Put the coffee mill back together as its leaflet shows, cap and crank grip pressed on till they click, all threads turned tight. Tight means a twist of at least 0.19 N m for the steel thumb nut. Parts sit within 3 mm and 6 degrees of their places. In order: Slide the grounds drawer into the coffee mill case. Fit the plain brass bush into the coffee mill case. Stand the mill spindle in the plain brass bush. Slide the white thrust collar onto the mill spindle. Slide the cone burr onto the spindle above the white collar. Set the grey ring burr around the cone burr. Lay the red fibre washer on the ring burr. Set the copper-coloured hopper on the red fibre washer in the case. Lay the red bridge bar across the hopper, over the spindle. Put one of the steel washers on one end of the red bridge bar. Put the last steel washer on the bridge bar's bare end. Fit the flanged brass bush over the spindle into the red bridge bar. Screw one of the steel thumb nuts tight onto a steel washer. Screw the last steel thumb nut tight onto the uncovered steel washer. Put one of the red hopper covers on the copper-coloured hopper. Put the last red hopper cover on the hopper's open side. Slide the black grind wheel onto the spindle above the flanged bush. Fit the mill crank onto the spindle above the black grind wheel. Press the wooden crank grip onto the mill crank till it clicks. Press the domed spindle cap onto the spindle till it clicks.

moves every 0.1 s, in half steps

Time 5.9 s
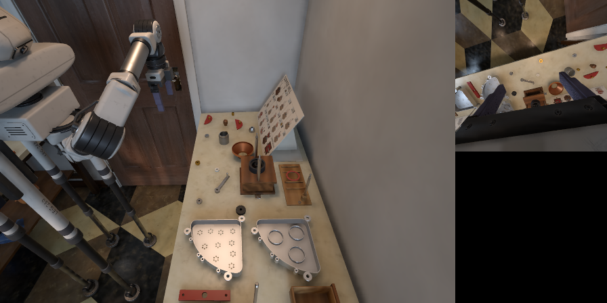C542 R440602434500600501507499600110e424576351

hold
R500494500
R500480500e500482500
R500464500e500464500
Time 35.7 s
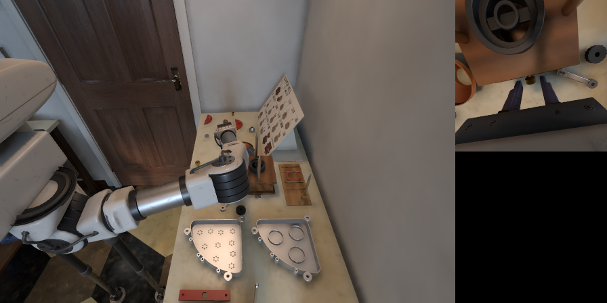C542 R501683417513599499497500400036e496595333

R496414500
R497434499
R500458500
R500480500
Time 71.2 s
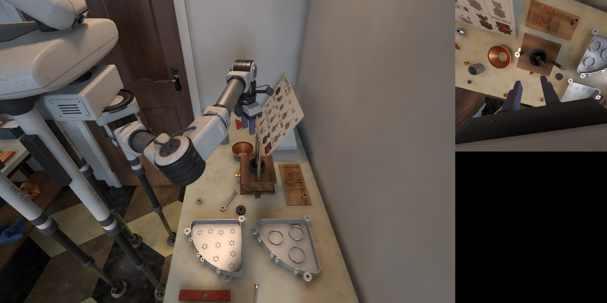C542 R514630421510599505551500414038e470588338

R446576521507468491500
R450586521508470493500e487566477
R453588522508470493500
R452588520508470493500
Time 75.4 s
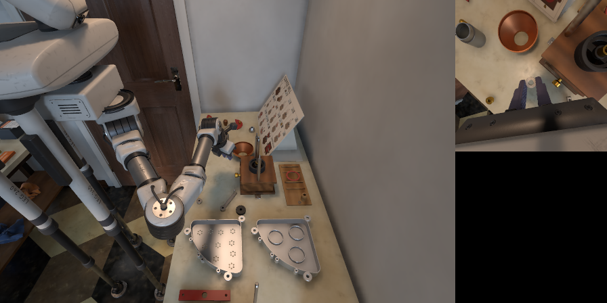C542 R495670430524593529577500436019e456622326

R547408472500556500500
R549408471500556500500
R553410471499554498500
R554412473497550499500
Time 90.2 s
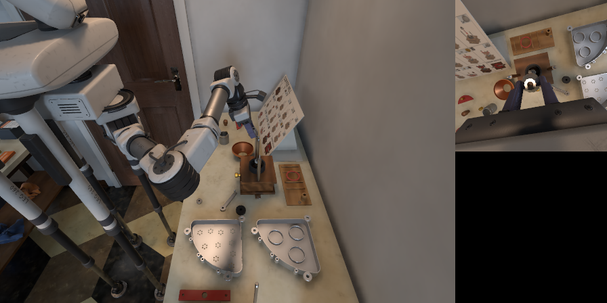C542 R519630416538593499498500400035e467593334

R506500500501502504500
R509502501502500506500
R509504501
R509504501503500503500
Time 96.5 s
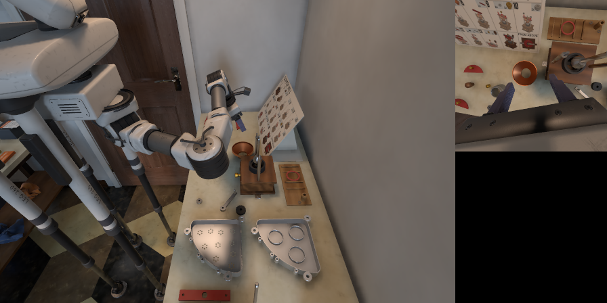C542 R508644451535593512534500406072e484597352

R460564575500476500500
R460564575500476500500
R460566575500476500500
R462566574500478500500
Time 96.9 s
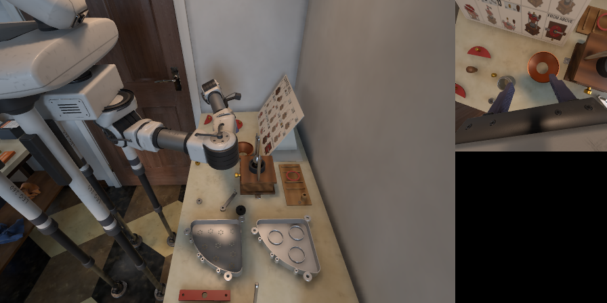C542 R499659467533593518550499413072e492604365

R460566575503478501500
R459564573503476501500
R460562571500476500500
R465558567500478500500
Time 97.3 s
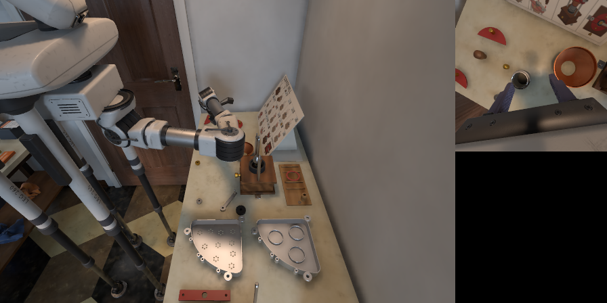C542 R491673483529593523564500423072e497611380

R472546551500484500500
R482528532502490499500
R490512514
hold
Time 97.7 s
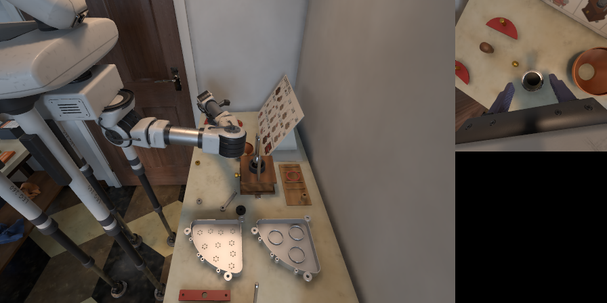C542 R488678489527593526569500428072e498615388

R500500500
hold
R502502499
R502516499
R500532500
R500542500
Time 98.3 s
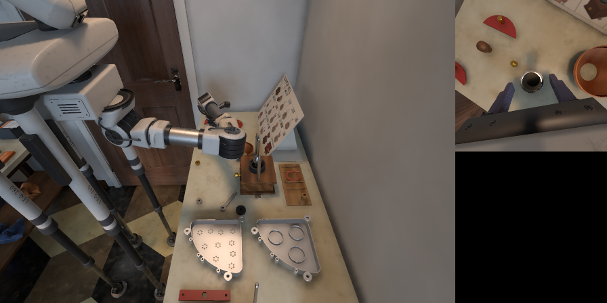C542 R488681489527593526569500428072e498617388

R500546500499498503500
R500544500
R500536500500500500500
R500520500
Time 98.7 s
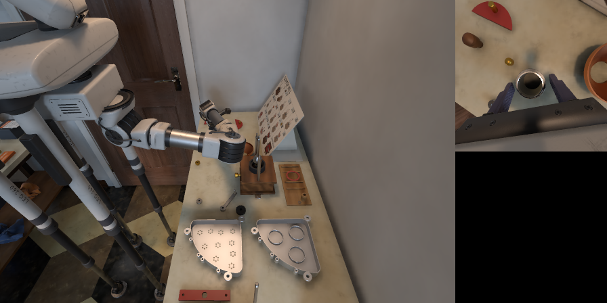C542 R488691489526593526569500428072e497622389

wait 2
R500500500500500500460
R500500500500500500460
R500500500500500500460
hold
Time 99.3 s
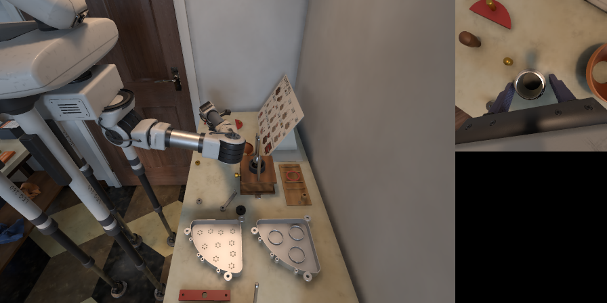C542 R488692489527593526569500428071e497622389

hold
R500500500500500500460
R500500500500500500490
R500500500500500500490
R500500500500500500490
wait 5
R500484500
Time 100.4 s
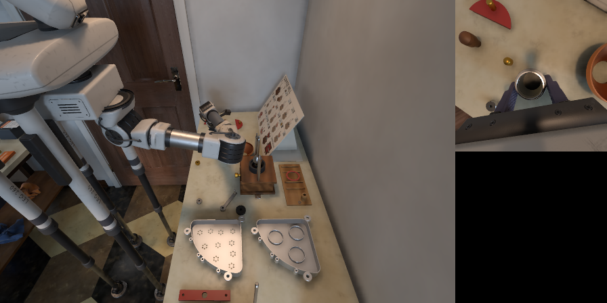C542 R488692489526593525569500428055e497622389

R503466497
R511440483500506500500
R519420465500512500500
R527416447502516499500
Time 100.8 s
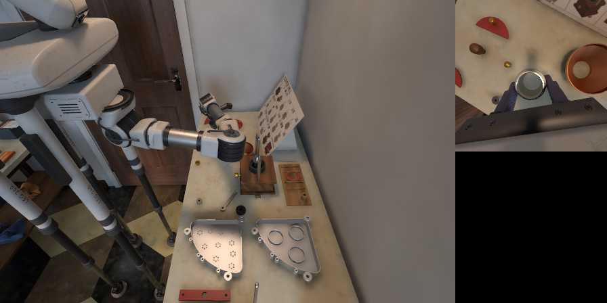C542 R491678484528593524565500424055e497616384

R532420437500520500500
R537424433500522500500
R537424433500522500500
R537422433499520498500
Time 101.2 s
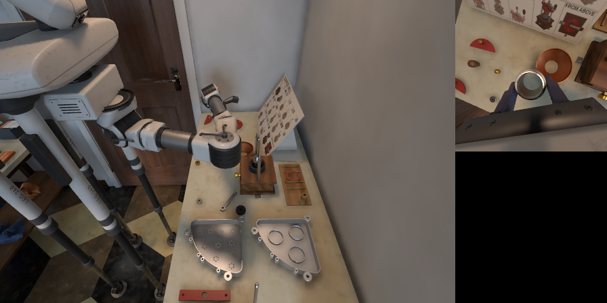C542 R498662469531593520552501415055e494607370

R536422431499520498500
R534424432500522500500
R537424433500522500500
R537422433500522500500
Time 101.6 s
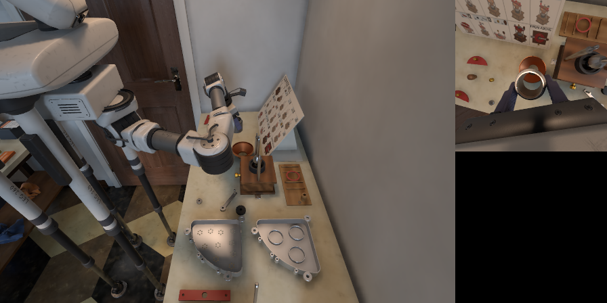C542 R506645454534593514538500408055e488599357

R537424433500520500500
R536424431499520498500
R536426431499520498500
R536430426500522500500
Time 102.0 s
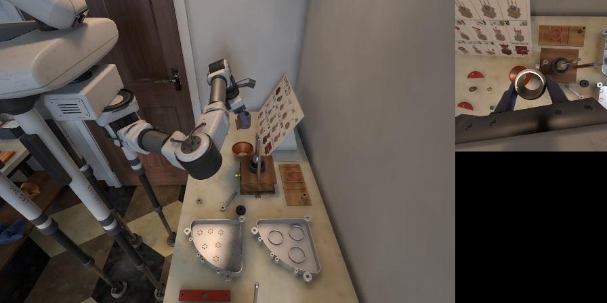C542 R513629439536593509524500403055e480592347

R539436423500526500500e466480466
R542444418500528500500e466484468
R544456417500528500500e466488468
R537486428499522498500
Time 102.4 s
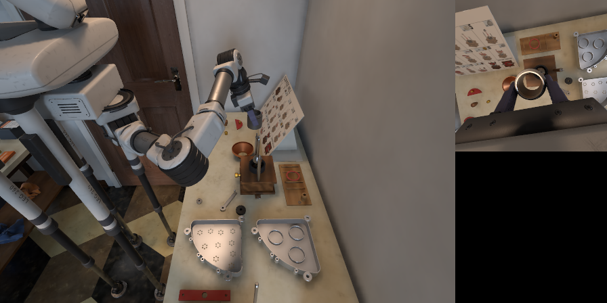C542 R521619424536593503506501400055e472588339

R526518445497516499500
R515548471498510501500
R505564492500504500500
R498572501
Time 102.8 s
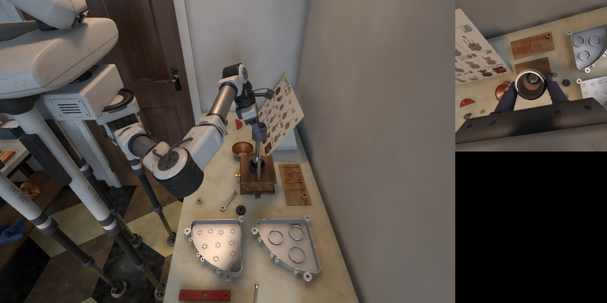C542 R525630416537593499498500400055e469593335

R498572501
R498570501
R499566503
R498554501
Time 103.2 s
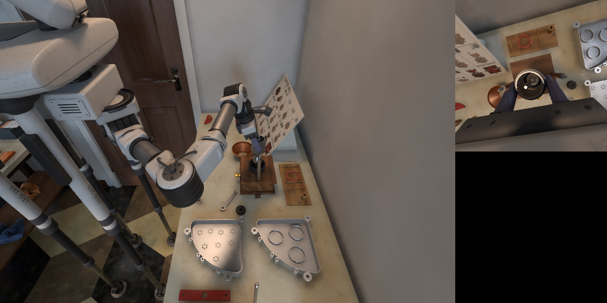C542 R525646416537593499498500400055e469600334

R498538501
R498518501
R498504501
hold
hold
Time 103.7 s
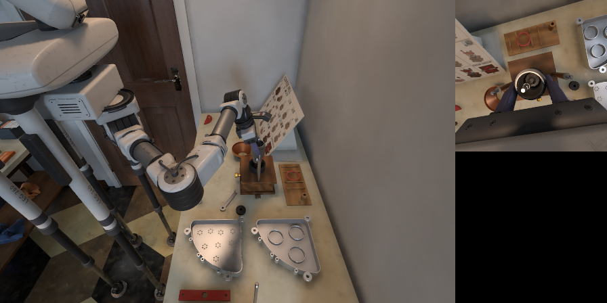C542 R525650416537593499498500400055e469603334

R500508500
R500522500
R500540500
R500550500
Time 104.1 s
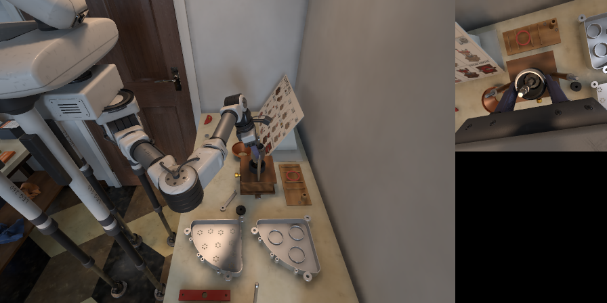C542 R525655416537593499498500400055e469606334

R500544500
R500530500
R497514499
hold
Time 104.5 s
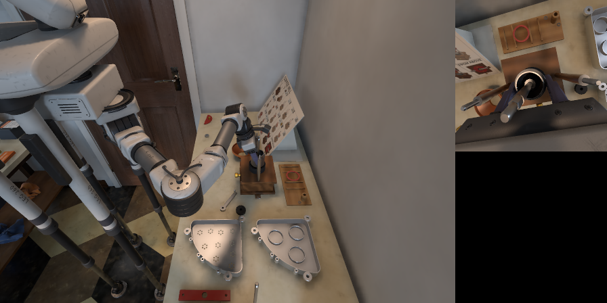C542 R525662416537593499498500400055e468609334

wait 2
R500498500
R500502500
R500504500
R500506500
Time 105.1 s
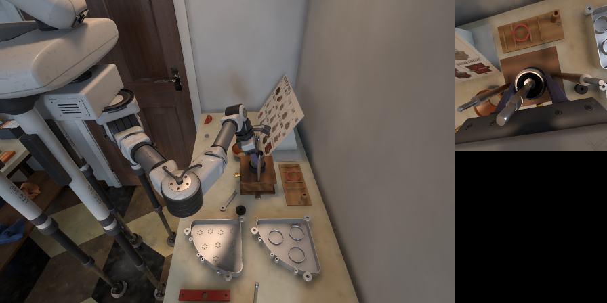C542 R525663416537593499498500400055e468610334

R500508500
R500498500
hold
hold
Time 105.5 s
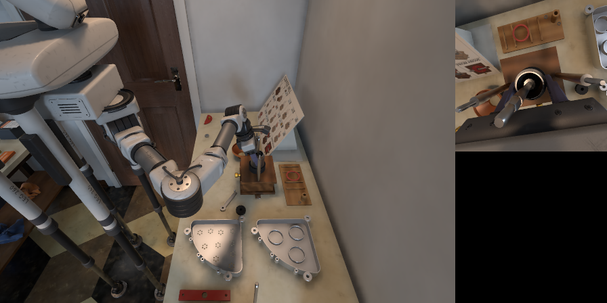C542 R525663416537593499498500400055e468610334

hold
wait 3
R498498501500498500500
R499500503
R498500501
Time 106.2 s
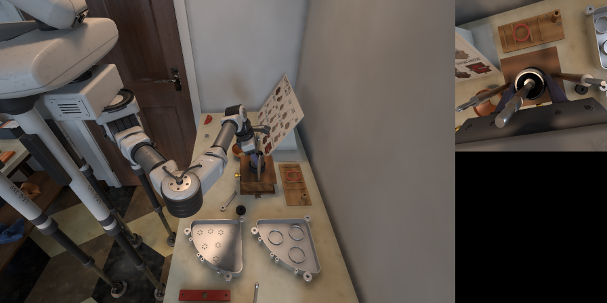C542 R525663416537593499498500400055e468610334

hold
R499500498
R502498499
hold
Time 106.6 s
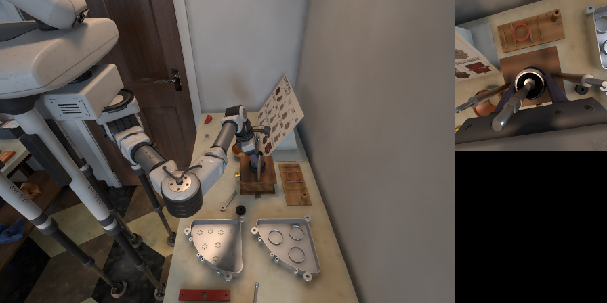C542 R525664416536593499499500400055e468610333

R501498502
hold
R500500500
R500504500
R500508500
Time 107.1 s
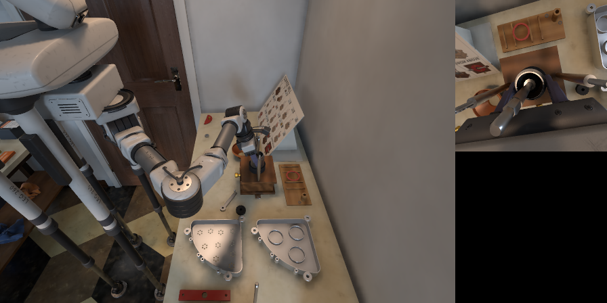C542 R525665416537593499499500400055e468610334

R500506500
R500502500
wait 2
R500500500500500500510
hold
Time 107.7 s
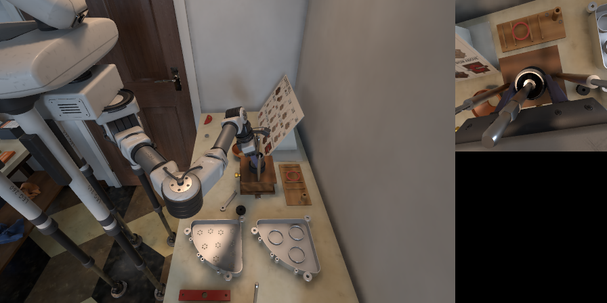C542 R525666416536593499499500400055e468611334

hold
hold
hold
hold
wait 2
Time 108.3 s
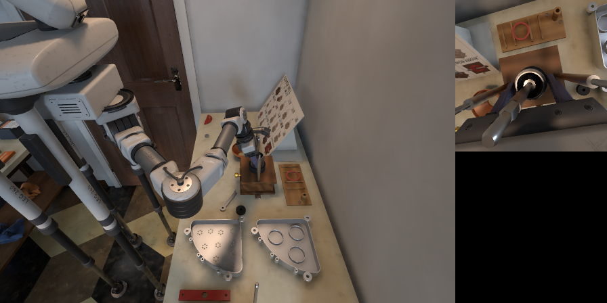C542 R525666416536593499499500400065e468611334

R500482500
R500462500
R500432500
R500408500
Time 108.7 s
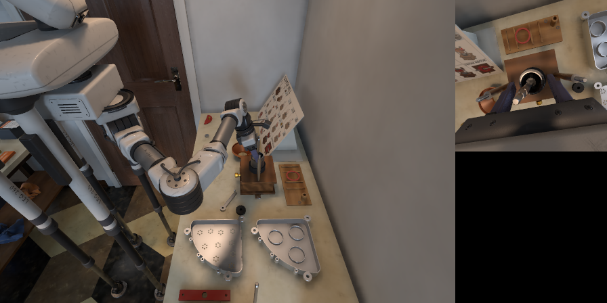C542 R525655416537593499498500400065e468607334

R500394500
R504394499500498500511
R515412501500488500500
R527440503500472500500
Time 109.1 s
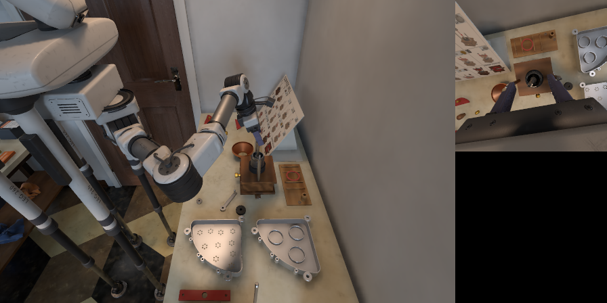C542 R527634416537593502505500400065e468596334

R546482504500454500500
R560516505502440499500
R564530506502432499500
R562532506502430499500
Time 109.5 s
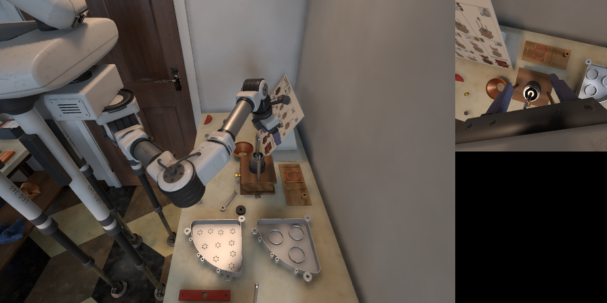C542 R539636417532593518548500412076e469601335

R558536506502432499500e519552516
R553542505502434499500
R553556504502438499500
R552572502502446499500
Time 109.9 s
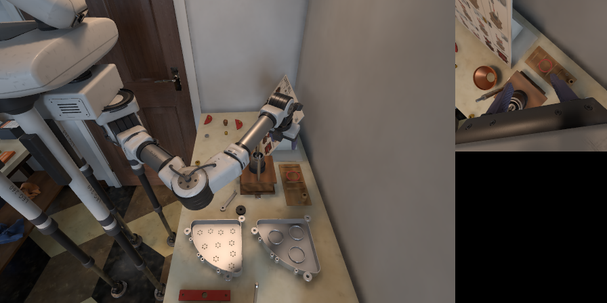C542 R550645418521593531580501440076e474612339

R546588502502454499500
R539598502501458497500
R535602502499460498500
R533604502500462500500
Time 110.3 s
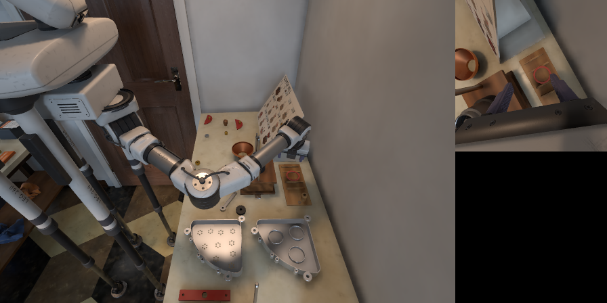C542 R560668418509592537596502473076e479622346

R532602501500462500500
R530596499502464499500
R523572500502472499500
R515546501499482498500
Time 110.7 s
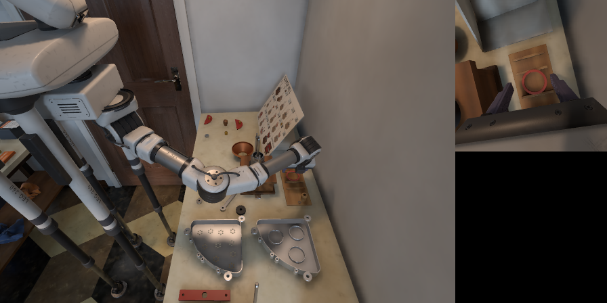C542 R566687418500592539600502496076e484630356

R506520500
R502506499
R500500500500500500500
hold
R500502500
